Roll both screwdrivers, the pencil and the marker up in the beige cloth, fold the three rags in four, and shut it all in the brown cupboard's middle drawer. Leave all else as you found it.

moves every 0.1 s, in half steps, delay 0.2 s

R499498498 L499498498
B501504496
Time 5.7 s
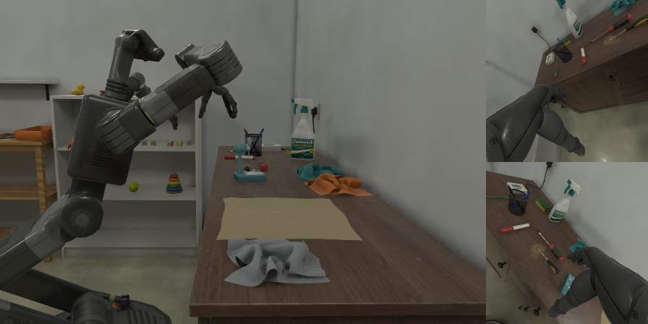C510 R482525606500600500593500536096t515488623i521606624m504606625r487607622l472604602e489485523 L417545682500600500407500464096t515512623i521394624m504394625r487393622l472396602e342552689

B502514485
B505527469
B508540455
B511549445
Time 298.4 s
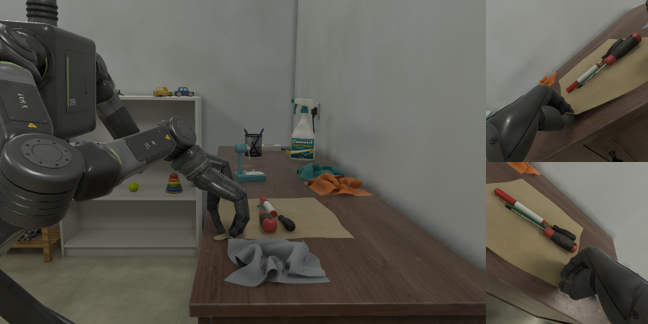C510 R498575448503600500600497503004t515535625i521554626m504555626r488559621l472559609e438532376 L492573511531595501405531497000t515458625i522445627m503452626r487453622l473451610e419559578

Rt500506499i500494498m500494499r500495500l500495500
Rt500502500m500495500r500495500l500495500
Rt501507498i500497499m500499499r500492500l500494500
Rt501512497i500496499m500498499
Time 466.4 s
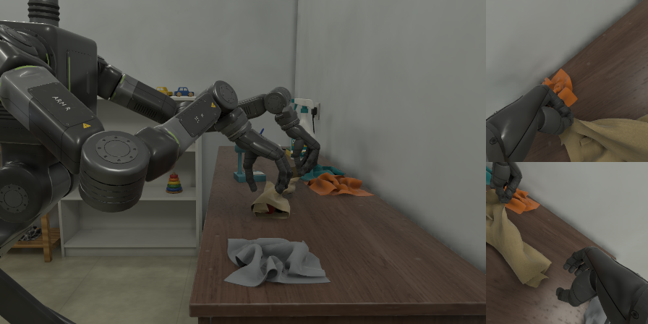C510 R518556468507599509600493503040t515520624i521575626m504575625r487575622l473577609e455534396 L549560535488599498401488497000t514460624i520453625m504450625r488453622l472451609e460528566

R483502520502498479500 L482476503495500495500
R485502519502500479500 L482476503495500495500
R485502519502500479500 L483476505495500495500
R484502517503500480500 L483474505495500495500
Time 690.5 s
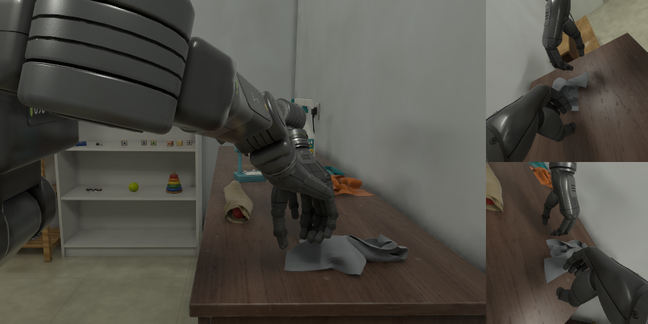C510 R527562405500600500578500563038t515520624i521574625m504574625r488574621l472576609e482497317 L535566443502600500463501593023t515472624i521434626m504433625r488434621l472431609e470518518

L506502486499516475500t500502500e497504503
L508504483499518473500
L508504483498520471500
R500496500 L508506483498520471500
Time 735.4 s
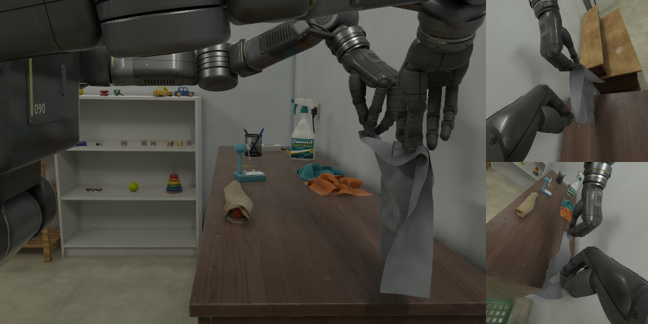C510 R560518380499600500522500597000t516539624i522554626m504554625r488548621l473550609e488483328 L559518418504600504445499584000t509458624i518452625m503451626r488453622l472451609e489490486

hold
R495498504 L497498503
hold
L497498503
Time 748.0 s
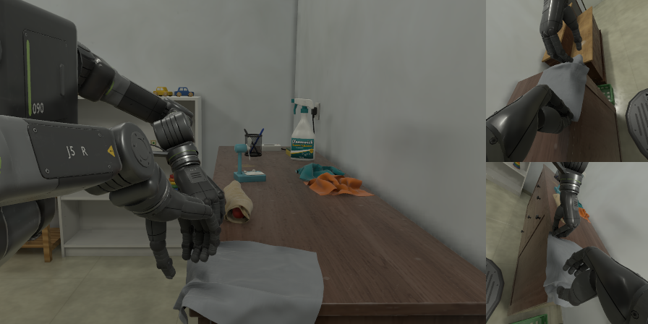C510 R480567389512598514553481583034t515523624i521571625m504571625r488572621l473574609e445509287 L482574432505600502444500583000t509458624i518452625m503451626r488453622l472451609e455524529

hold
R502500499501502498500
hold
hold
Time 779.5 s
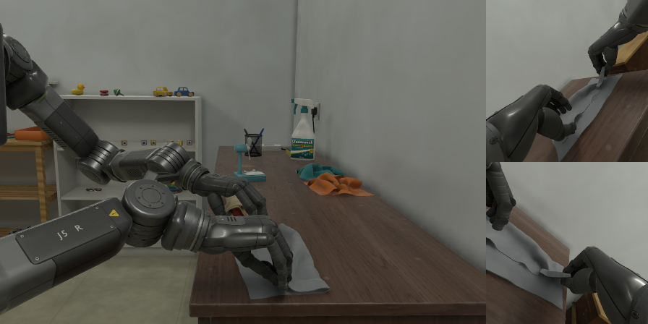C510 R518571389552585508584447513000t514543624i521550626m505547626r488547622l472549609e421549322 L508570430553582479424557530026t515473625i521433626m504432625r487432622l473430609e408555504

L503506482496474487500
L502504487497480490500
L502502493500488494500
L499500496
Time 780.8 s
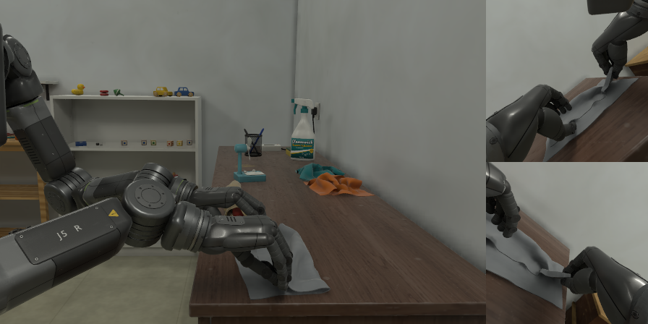C510 R518571389552585508584447513000t514543624i521550626m505547626r488547622l472549609e421549322 L509571427560579487423561516026t515473625i521433626m504432625r488432622l473430609e402565486

L516502499507502523500e550476507
L518498499502500516500e537482498
L516498499
L516498499
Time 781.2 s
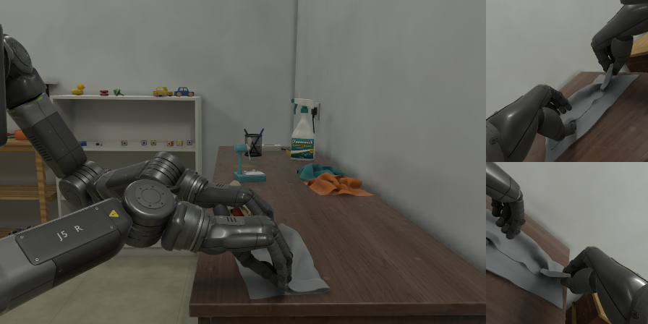C510 R518571389552585508584447513000t514543624i521550626m505547626r488547622l472549609e421549322 L513572427548587490415549519026t515473625i521433626m504432625r487432622l473430609e411561487

L516498499
L516498499
L516496499
L515496502
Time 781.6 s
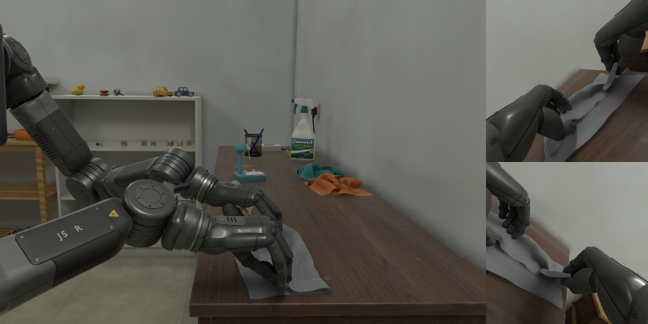C510 R518571389552585508584447513000t514543624i521550626m505547626r488547622l472549609e421549322 L516572427547588490414548518026t515473625i521433626m504432625r488432622l473430609e414559486

L513496501
L509498502
hold
hold
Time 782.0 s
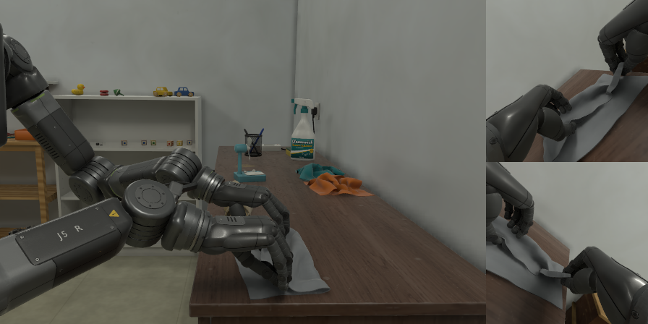C510 R518571389552585508584447513000t514543624i521550626m505547626r488547622l472549609e421549322 L519572427547587490415548518026t515473625i521433626m504432625r488432622l473430609e415559485

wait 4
L499498502
hold
hold
hold
L496498501t500496500i500504500m500503500r500503500l500502500
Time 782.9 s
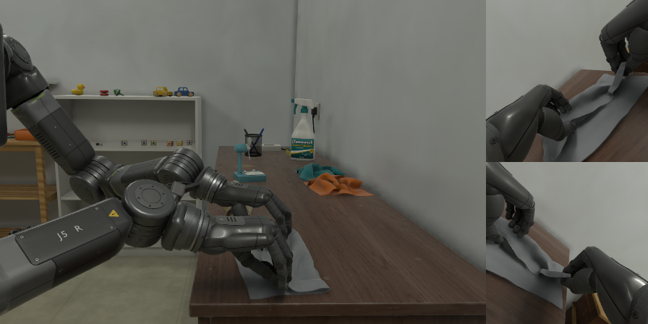C510 R518571389552585508584447513000t514543624i521550626m505547626r488547622l472549609e421549321 L519572427547587490415549518026t515473625i521433626m504432625r487432622l473430609e416558486

L494500502t500494500i500506500m500505500r500505500l500505500
Lt500494500i500506500m500505500r500505500
L494500502t500494500i500507500m500505500r500505500l500505500
L494500502t500494500i500507500m500505500r500505500l500505500
L492502502t500494500i500507500m500505500r500505500l500505500
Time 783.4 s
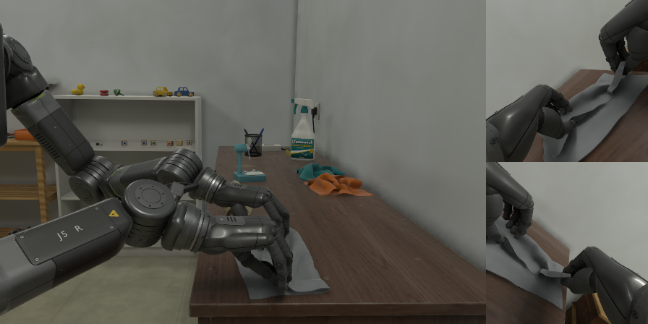C510 R518571389552585508584447513000t514543624i521550626m505547626r488547622l472549609e421549321 L519573427547587490415549518015t515468625i521439626m504437625r488437622l473434609e415559486

L494502502t500494500i500507500m500506500r500505500l500505500
L494502502t500494500i500507499m500506500r500505500l500505500
L494502502t500493499i500507498m500506499r500506500l500505500
L492500502t500492499m500506500r500506500l500505500
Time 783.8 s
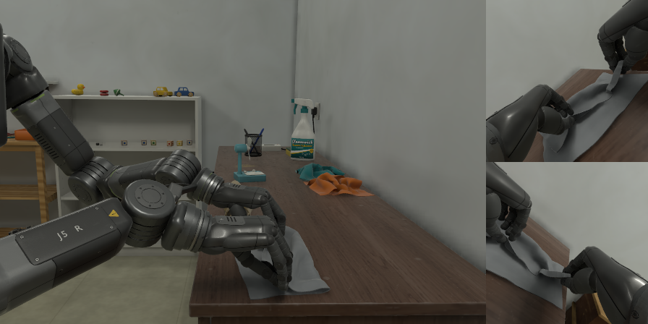C510 R518571389552585508584447513000t514543624i521550626m505547626r488547622l472549609e421549321 L518573427548587490415549518001t515462625i521447626m504445626r487444622l472441609e414559486

Lt500496499i500504499m500506500r500506500l500505500
Lm500506500r500505500l500505500
Lt501491497i499506498m501502498l500505500
Lt502481494i498510496m501503497
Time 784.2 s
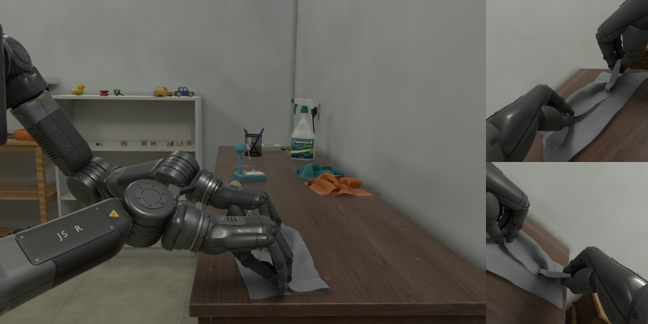C510 R518571389552585508584447513000t514543624i521550626m505547626r488547622l472549609e421549322 L517574428547587490415549518000t514462626i522448626m504450626r487451622l472448609e413559486

L498498501t503474491i498513495m501505497
Lt503473490i498514494m500506497
hold
Li499515494
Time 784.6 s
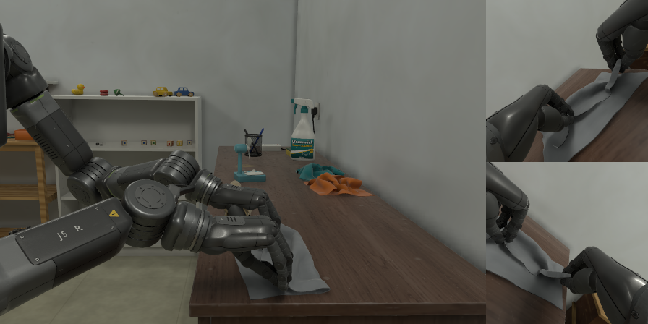C510 R518571389552585508584447513000t514543624i521550626m505547626r488547622l472549609e421549322 L517574428547587490415549518000t515460626i521447626m504449626r487453622l472451609e413559486

hold
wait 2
R498496501499500498500 L496496501
R496496501 L494496502
R494496502501502498500 L491494505
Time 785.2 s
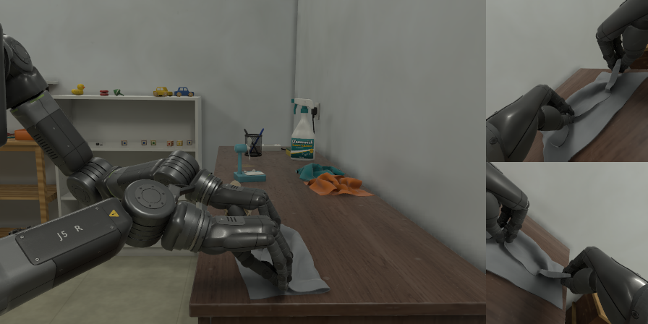C510 R518571389552585508584447513000t514543624i521550626m505547626r488547622l472549609e421549322 L517574428547587490415549518000t514459626i522447626m503449626r487453622l472451609e413559486

R494494500501502496500 L487492506
R491494498501504496500 L481490506
R491494498501504496500 L479490506
R491494498501504496500 L479490506
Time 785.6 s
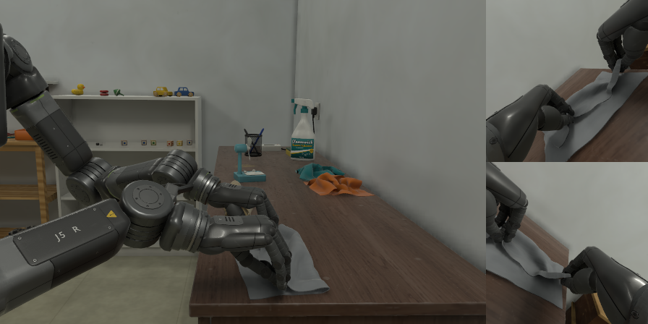C510 R517571389554584508583445512000t514543624i521550626m505547626r488547622l472549609e420550322 L515573428547587490415549518000t514459626i522447626m503449626r487453622l472451609e412560488

R491494498501504496500 L479490508
R489496499501504496500 L479492508
R489498499501506496500 L479494508
R489500499498506494500 L479498506500502500500
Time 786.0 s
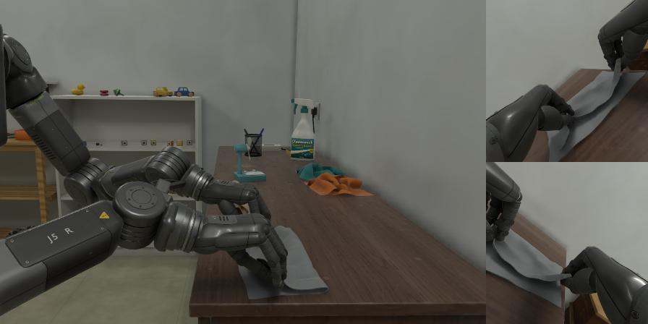C510 R516570388556582507582443509000t514543624i521550626m505547626r488547622l472549609e418552322 L511571429547587490415549518000t514459626i522447626m503449626r487453622l472451609e410561490

R491500498498506494500 L477500507
R491502498501506496500e492506502 L477502507
R491502498501506496500 L479502506
R491504498501506496500 L481502506
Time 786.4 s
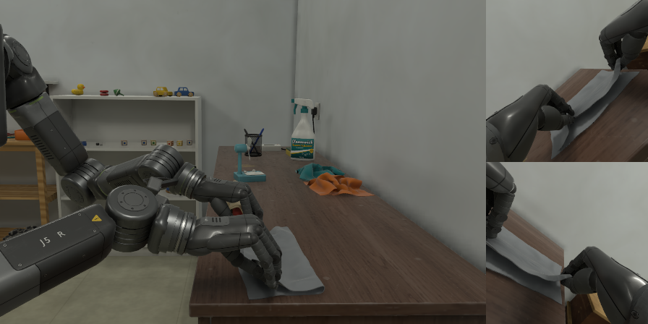C510 R515570388559580504580441507000t514543624i521550626m505547626r488547622l472549609e416554323 L507571431547587489415549519000t514459625i522447626m503449626r487453622l472451609e406561492

R491502498499506496500 L483502507
L487502506
R496500499499502498500 L490502503
hold
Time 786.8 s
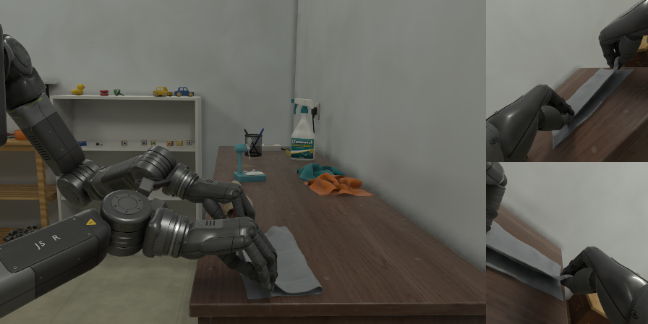C510 R513571388561579502579439503000t514543624i521550626m505547626r488547622l472549609e414555324 L504572432547587489415549519000t514458625i522448626m503449626r487453622l472451609e404562493

hold
hold
hold
hold
hold
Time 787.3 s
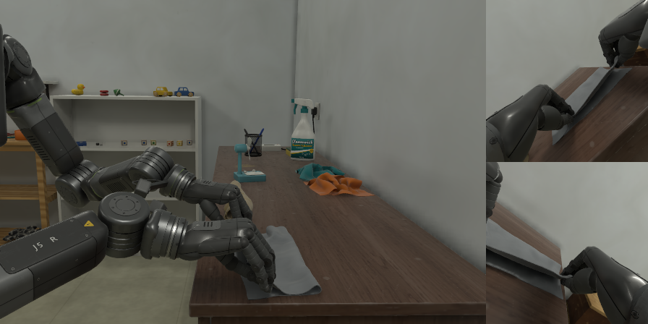C510 R513572388562579502579438503000t514543624i521550626m505547626r488547622l472549609e414555324 L503572432547587489415549519000t514457625i522448626m503449626r487453622l472451609e403562493

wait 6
R498498501t502515494i500491497m500498498r499503500l500503500 L500496500500498500500t503484493i498510496m501503497r500497500l500497500
R499496502t501501498i500503500m499507499r499510501l501506500 Lt502499498i499497500m501495499r500492500l499490501
Rt501489500i500507499m499512500r500514500l500516500 Lt501511499i499492499m501489499r500484500l499484500
Rt501487500i499515501m500514501r501510500l500512500 L498496501t500515500i499489499m500488500l500488500
Rt501486500i500515499m500512500r501508499l499510500 Lt500516500i500489498r500490500l501494499
Rt500493500i500508500r500505500l500505500 Lt500507500i500494500l501496500
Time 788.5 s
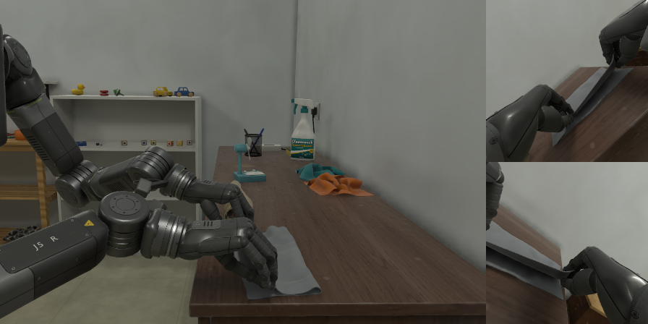C510 R513571388562579502579438503002t515538624i521555625m504555625r487558622l472559610e414555324 L504572432547587490414548518004t515461624i521443626m504441625r487442622l471439610e403563493

Rt500498500i500501499m500503500
Rt500501500i500498500 Lt500499500m500501500
Li500501500m500501500
hold
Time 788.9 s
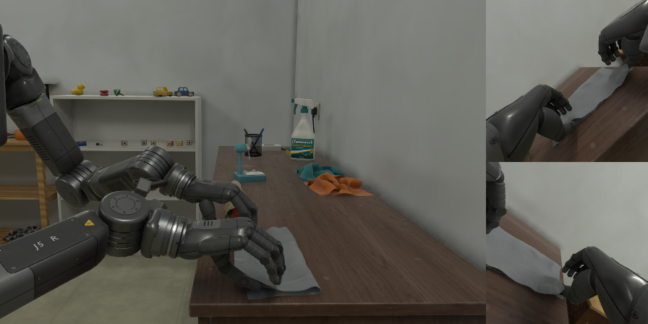C510 R513571388562579502579438503020t515529624i521564625m504565626r488564622l472567609e414555324 L503572432547587490415548518020t515471624i521435625m504436625r487435622l472434610e403563493

hold
R496498501 L498498499
R492498500 L496498499
R483498499 L490498501
R477498498 L486498502e492500509
R470498498502500501500 L482498501e490500509
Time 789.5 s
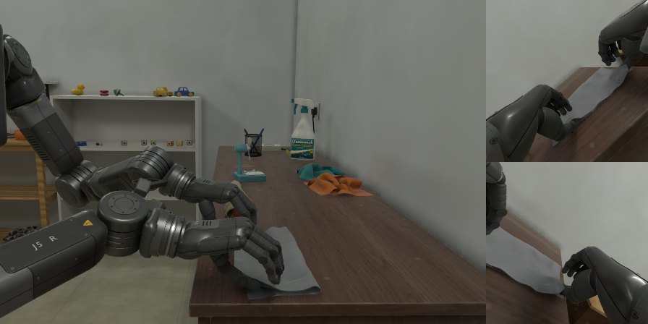C510 R511571388562579502579438503020t515529624i521564625m504565626r488564622l472567609e413556324 L502572432547587490415549518020t515471624i521436625m504436625r487435622l472434610e403563493

R466496497 L480498502
R465496495 L478496502
R465494495 L478494502
R469490494499496504500 L482490501501506504500
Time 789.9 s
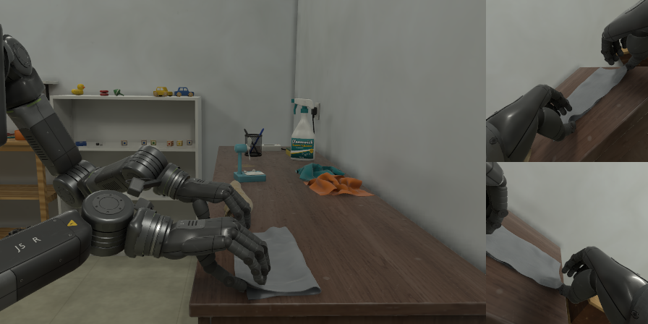C510 R506571387561579503579439502020t515529624i521564625m504565626r488564622l472567609e410556322 L499572432548587490415549518020t515471624i521436625m504436625r487435622l472434610e401563494

R473486491499490511500 L483486499502512508500
R475482486498486515500 L485482500503516510500
R479480485497482518500 L487478499503518512500
R481482485497482518500 L489478499503520512500
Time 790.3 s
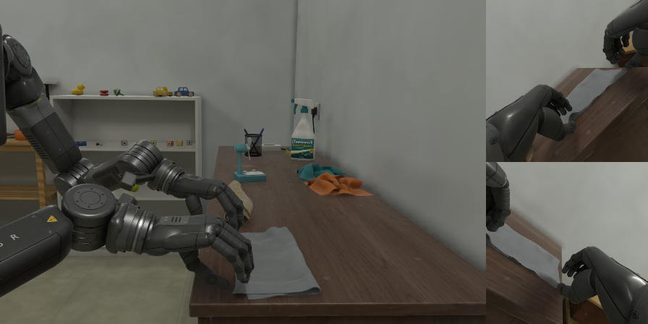C510 R499569385555583506583444508020t515529624i521564625m504564626r488564622l472567609e408554316 L495569432543590488414544526020t515471624i521436625m504436625r487435622l472434610e402561498

R484482488498484515500 L489480499503518510500
R487486491499490511500 L492486500502512508500
R490488495500494506500 L494490502502508506500
R493494498501496504500
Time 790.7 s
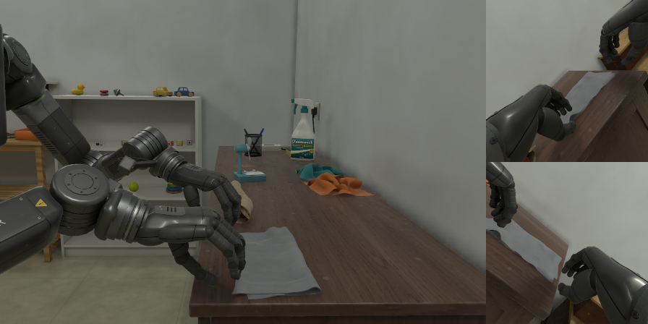C510 R496566383547588509586452517020t515529624i521564625m504564626r488564622l472567609e410548309 L493566432536592486415538535020t515471624i521436625m504436625r487435622l472434610e406556504

hold
hold
hold
hold
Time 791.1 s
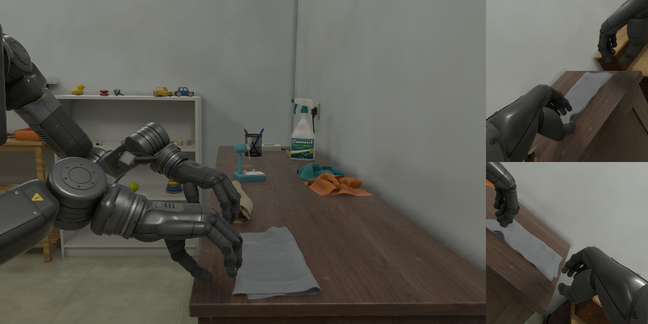C510 R496566383546588510587453518020t515529624i521564625m504564626r488564622l472567609e410546307 L493566432534593485415538536020t515471624i521436625m504436625r487435622l472434610e407556504

hold
R500500500
hold
hold
R501498502
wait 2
R501496502498498501500t500494500i500506500m500506500r500507500l500506500 L499496502
R504494505499494502500t500488500i500512500m500512500r500511500l501512500 L499496504501498502500
R507492510497486505500t500484500i500516500m500515500r500514500l500513500e522476490 L499492511501494502500
R513490515495478505500t500482500i500518500m500517500r500513500l500517499 L498490513501492504500
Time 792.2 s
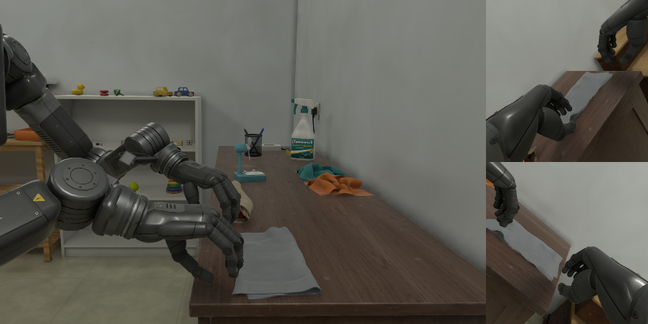C510 R496566383545589510587454519026t515526624i521567625m504568626r488568622l472570610e411546308 L493566432534593485415537536020t515471624i521436625m504436625r487435622l472434610e407555505

R516488520494472508500t500484500i500516500m500516500r500515500l501513499 L497488518502492506500
R519486524495470510500t500489500r500513500 L498488521502490506500
R520484526495468510500 L498486523502490506500
R522484525495468510500l500503499 L496486524502490506500
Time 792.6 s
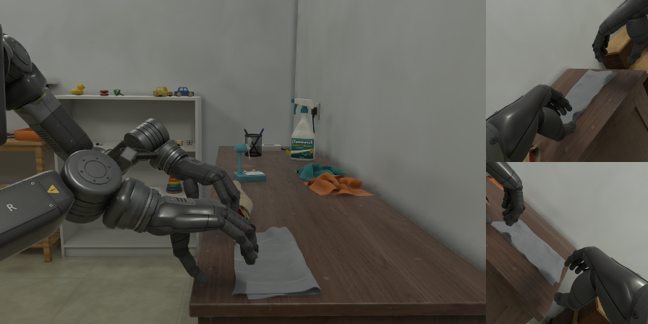C510 R499564387538591514584459535070t515504624i521590625m504590626r488588622l473590609e418539305 L493564435532594488411534532020t515471624i521436625m504436625r487435622l472434610e408555505

R522484525495468510500l499503499 L496486524502490506500
R522484525495468510500 L496486524502488506500
R520484527495466510500 L496486524502488508500
R520484527495466510500 L496486522504490507500
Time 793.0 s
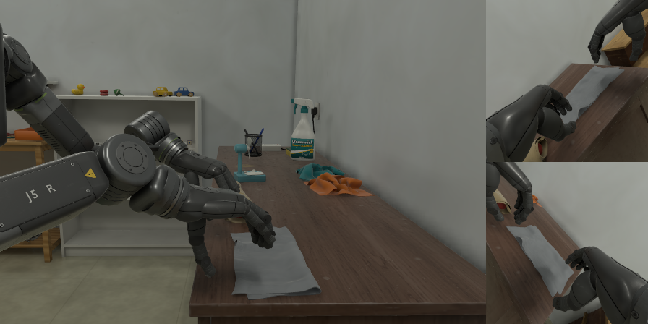C510 R503562391530594517578466552074t515502624i521591625m504591626r488592622l473593608e426531306 L492562439529595491409531526020t515471624i521436625m504436625r487435622l472434610e408554505

R520486526495468510500 L496486522504490505500
R520486526494468508500 L498486521502490506500
R518492528492468509500 L497488520502490506500
R517496530491466507500 L497490518502492506500
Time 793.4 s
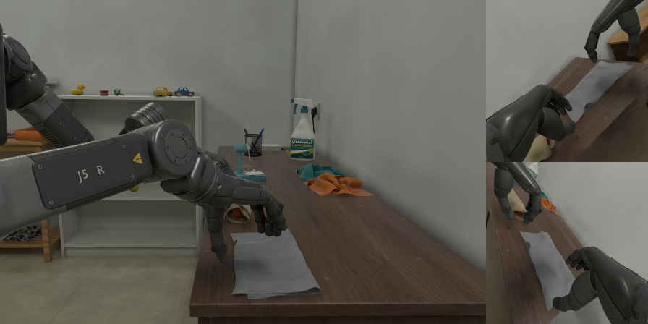C510 R507560397519596519565474571074t515502624i521591625m504591626r488592622l472593608e435522309 L492560444525597495405526519020t515471624i521436625m504436625r487435622l472434610e410553506

R516504533491466505500 L498492515501492504500
R516506533491468505500 L498492513501492504500
R516510533491468505500e538488554 L499492511501492504500
R516510533490468503500 L499492511501492502500
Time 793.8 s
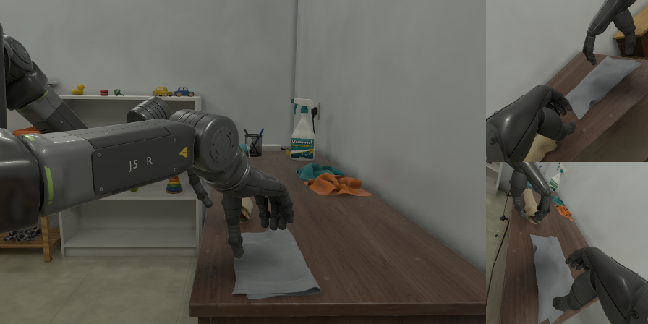C510 R511560403511598516549481585074t515502624i521591625m504591626r488592622l472593608e442519317 L492558447522597497404523514020t515471624i521436625m504436625r487435622l472434610e411553506

R516510535488466503500 L499492511499492502500
R516510535488466503500 L497492511499494504500
R516510535490468503500 L499492511501494504500
R516514533490468503500 L499492511501494504500
